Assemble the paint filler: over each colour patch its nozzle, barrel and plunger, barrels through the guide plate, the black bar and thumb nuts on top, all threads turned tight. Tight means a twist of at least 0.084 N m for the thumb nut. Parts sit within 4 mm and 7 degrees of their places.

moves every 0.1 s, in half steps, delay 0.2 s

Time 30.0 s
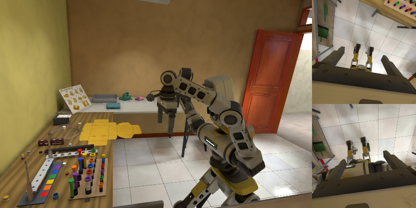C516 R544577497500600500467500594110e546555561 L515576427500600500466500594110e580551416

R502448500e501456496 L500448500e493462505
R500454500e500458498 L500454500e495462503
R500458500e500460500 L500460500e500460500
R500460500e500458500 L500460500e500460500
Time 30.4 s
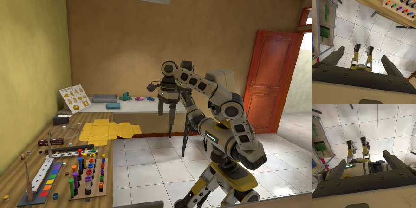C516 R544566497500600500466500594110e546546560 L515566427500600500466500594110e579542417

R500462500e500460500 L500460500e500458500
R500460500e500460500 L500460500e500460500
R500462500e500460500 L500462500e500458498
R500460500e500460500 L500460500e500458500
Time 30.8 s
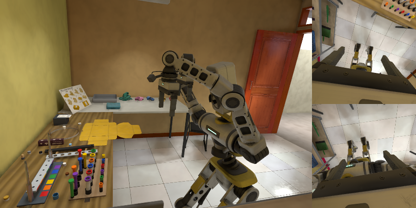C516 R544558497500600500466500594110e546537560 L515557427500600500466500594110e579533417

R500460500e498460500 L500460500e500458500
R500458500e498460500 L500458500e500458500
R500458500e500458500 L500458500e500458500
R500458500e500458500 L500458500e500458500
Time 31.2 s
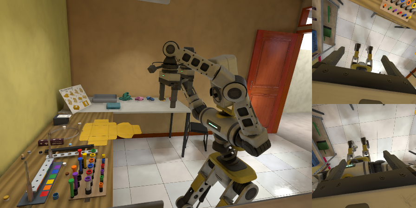C516 R544549497500600500466500594110e546528560 L515548427500600500466500594110e579524417

R500460500e500458500 L500460500e500458500
R500460500e500458500 L500460500e500460500
R500460500e500460500 L500460500e500460500
R500460500e500460500 L500460500e500460500
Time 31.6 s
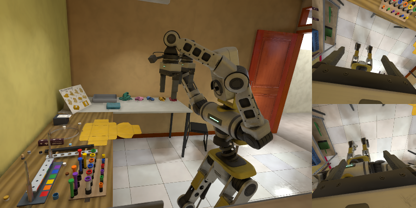C516 R544539497500600500467500594110e546519560 L515539427500600500466500594110e579515417

R500460500e500460500 L500460500e500460500
R500462500e500460500 L500462500e500460500
R500466500e500462502 L500466500e502460498
R500472500e499464506 L500472500e505458495
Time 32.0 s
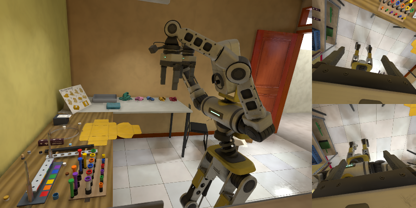C516 R544531497500600500467500594110e546510560 L515530427500600500466500594110e579506417

R500482500e499474504 L500482500e505468495
R500492500 L500492500e502486498
hold
hold
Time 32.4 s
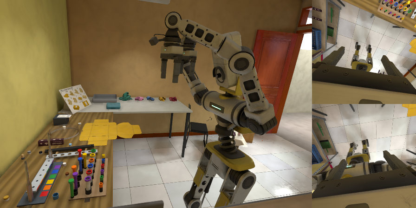C516 R544526497500600500466500594110e546505561 L515525427500600500466500594110e580500416

hold
hold
hold
R501500496498500498500
R503502493495500495500
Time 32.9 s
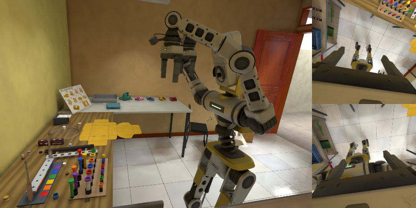C516 R544526497500600500467500594110e546505561 L515525427500600500466500594110e580500416

R508504487489498492500
R511506484486498489500
R514506478482500486500
R519504473479500482500e493512513
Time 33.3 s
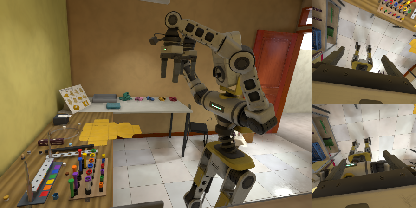C516 R546526495506600493466509594110e544507562 L515525427500600500466500594110e580500416

R524500470476500477500e493514517
R527496466470500474500e490518519
R527492462467502469500e488524520
R530484461466506465500e486526522
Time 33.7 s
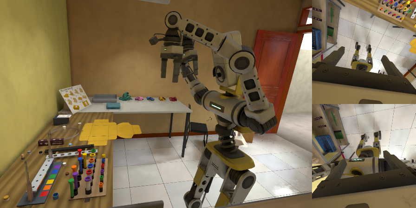C516 R551527488522594475469531590110e543510565 L515525427500600500466500594110e580500416

R532474459462508462500e485528524
R530464461461510458500e487532526
R525452462460512454500e489534526
R519440465459514449500e489536528
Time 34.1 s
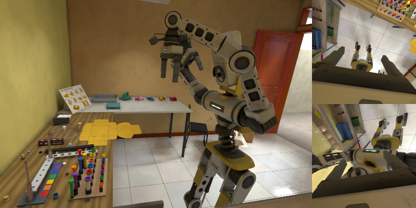C516 R557521480544574449488561579110e540516570 L515525427500600500466500594110e580500416

R508430471457518445500e490540531
R494422477458522441500e492542531
R477416483459526435500e494544531
R457414490462528432500e496544530
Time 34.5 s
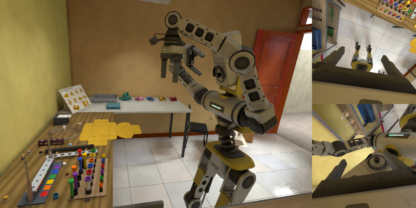C516 R559507473557533425526579555110e538524576 L515525427500600500466500594110e580500416

R437418500464530430500e500546531
R417426509467534427500
R397440519470536423500
R379458528472538420500
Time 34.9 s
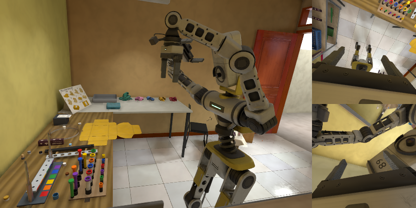C516 R546489473542483411574563523110e538534583 L515525427500600500466500594110e580500416

R367482536477540418500
R360510543483540417500
R358538551485540416500
R361568555490540415500e523544527
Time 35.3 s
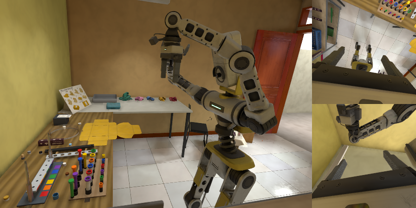C516 R518485480495456410599508491110e540544590 L515525427500600500466500594110e580500416

R373596559494540415500e528540526
R390622563499538416500e532540526
R410638567502536415500
R429656564504534413500
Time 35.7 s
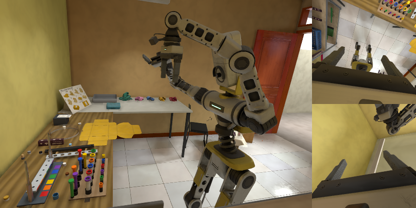C516 R491505493445471422578448464110e546554595 L515525427500600500466500594110e580500416

R445666563503534411500
R460674562499536406500
R474676562494538401500
R487672561489544398500
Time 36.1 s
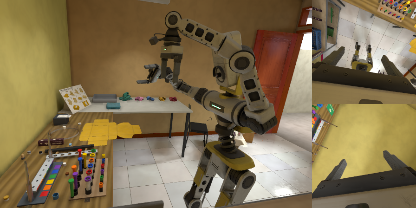C516 R478541507423518439518415451110e552560599 L515525427500600500466500594110e580500416

R499660559488550402500
R512642555490552413500
R523624551494552422500
R532608549499552431500 L500500500
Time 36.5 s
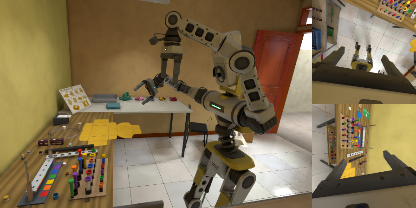C516 R478575520436567461442425467110e551560599 L515525427500600500466500594110e580500416

R538592546502550437500
R541580544504548444500
R543566541507544450500
R542554534508538457500
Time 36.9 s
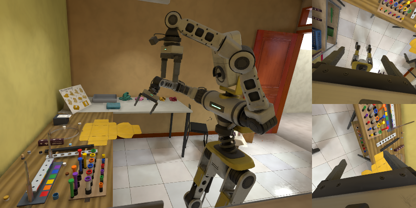C516 R486596530464591481407463497110e548560597 L515525427500600500466500594110e580500416

R541544530509534463500
R536536527510530469500
R530526524511524476500
R525518519510518481500
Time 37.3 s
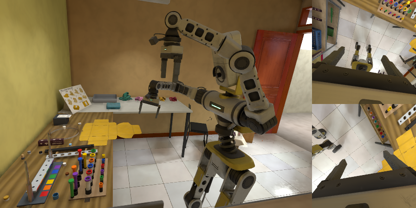C516 R495606537488599494403490521110e547560596 L515525427500600500466500594110e580500416

R520514514507514485500e494508499
R513510508504510491500
R506504503
hold
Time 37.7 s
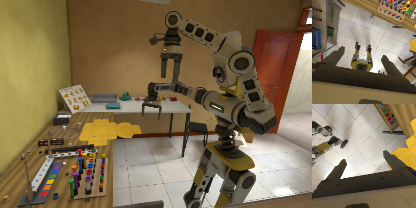C516 R499610540499600500405500532110e546562596 L515525427500600500466500594110e579501416

R500500500500500498500
hold
hold
B502500501
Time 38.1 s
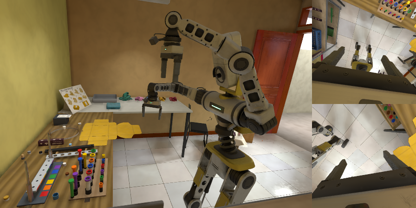C516 R499610540501600500405501532110e545562595 L515525427500600500466500594110e579501416

B508500503
B517500506
B528500510
B538501514
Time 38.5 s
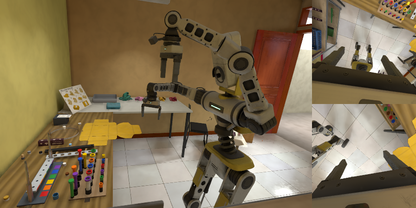C516 R496610538500600500405500531110e541562594 L513525426499600500466500594110e577501415

B546501517
B553501520
B560501522
B564501524
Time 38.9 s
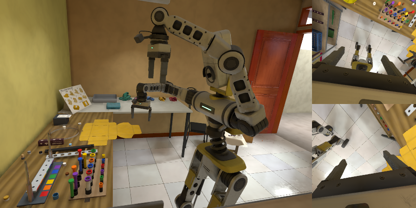C516 R475610526500600500404500526110e518562583 L498525414499600500461500592110e562501406

B567501525
L501500498 B567502526
B567502525
B565502524
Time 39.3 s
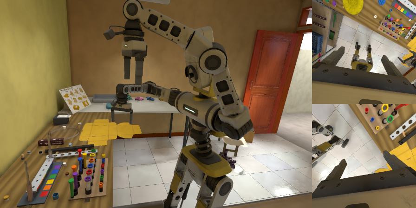C516 R445610505501600500402501519110e484561565 L476525395500600500454500589110e541501392

B561501523
B556501521
B549501519
Le503494499 B541501516
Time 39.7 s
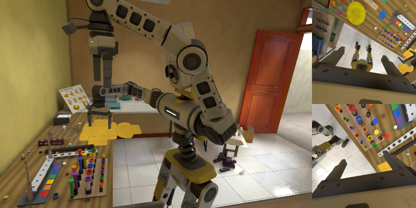C516 R419610483501600500401501512110e453561546 L457525375500600500448500585110e523501378

B533500512
L503498503 B523500508
B512500505
hold
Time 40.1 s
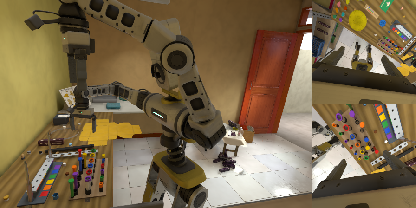C516 R405610470501600500400501508110e437561535 L447525364500600500445500583110e513500369

R504498502499500502500
hold
hold
hold
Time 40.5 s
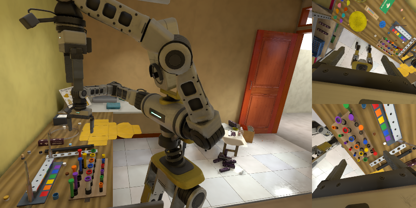C516 R405610469500600500400500508110e436561534 L448525364500600500444500583110e513500368

hold
hold
E496507
E481530
E462561
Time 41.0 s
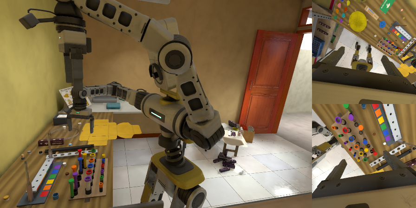C516 R405610469500600500400500508110e436561534 L447525363500600500444500583110e513500368

E446586
E442593
E452577
hold
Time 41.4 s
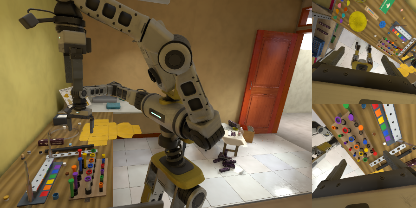C516 R405610469500600500400500508110e436561534 L447525363500600500444500583110e513500368

hold
hold
hold
hold
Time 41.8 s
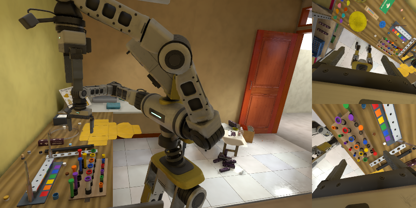C516 R405610469500600500400500508110e436561534 L447525363500600500444500583110e513500368

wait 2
R518488502494500501460
R537478507486500502460
R557480510475500503460
R573492512469500502464
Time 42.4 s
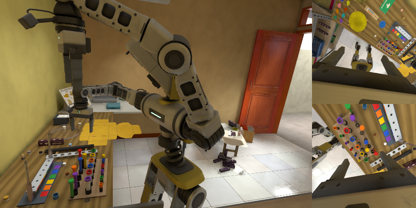C516 R408607470499600495400500508070e440562537 L447525363500600500444500583110e513500368

R579518513467500502500
R573546512472500500500
R557570510478500499500e594518533
R538586505484500500500e568510520
